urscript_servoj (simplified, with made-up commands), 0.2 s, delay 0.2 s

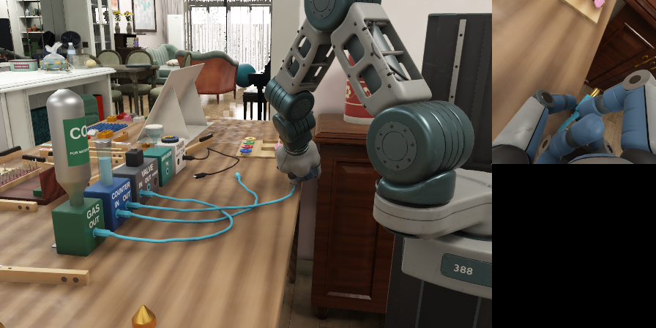R joints 39 85 32 122 32 -7 142, -206 -380 17, -70 -11 -71, -3 99 -13, 0, tips 0 -9 157, 21 0 125, 0 9 155, 24 0 98. Torso joints 519. Base. Camera 850 -118 380, -89 -35 -29, -37 93 0
servoj([0.6775, 1.4833, 0.5641, 2.1215, 0.5535, -0.1192, 2.4786])
rq_move(255)
set_thumb([0.000, -0.009, 0.157])
set_index([0.021, 0.000, 0.125])
set_middle([0.000, 0.009, 0.155])
set_ring([0.024, 0.000, 0.098])
set_torso([0.519])
set_base([0.000, 0.000, 0.0000])

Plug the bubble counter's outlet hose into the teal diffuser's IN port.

servoj([0.7127, 1.3990, 0.5982, 2.0472, 0.6217, -0.0009, 2.3896])
rq_move(254)
set_thumb([0.000, -0.008, 0.157])
set_middle([0.000, 0.007, 0.154])
set_base([0.000, 0.000, 0.0005])
